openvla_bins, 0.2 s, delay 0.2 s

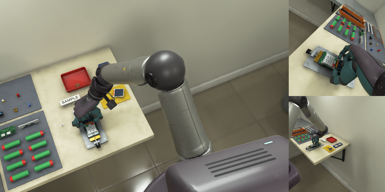R -210 107 1165, 6 63 77, -91 36 -22, 22, tips 17 21 107, 16 73 109, 7 43 69, -10 41 61, -22 40 56. Base. Camera 1089, 3 -50 -87

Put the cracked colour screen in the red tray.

128 128 128 128 128 128 73 128 128 128 128 128 128 128 128 131 128 128 129 128 128 129 128 128 128
